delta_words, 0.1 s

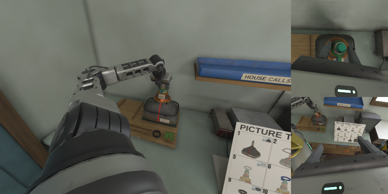R 229 -44 -185, 27 55 79, 95 -26 -14, 110. L 114 298 627, 30 82 49, 85 0 -52, 50. Base. Head 66 31. Camera 546, 0 51 86, 100 0 0

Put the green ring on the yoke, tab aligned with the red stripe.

R right 0 L right 0 open 12
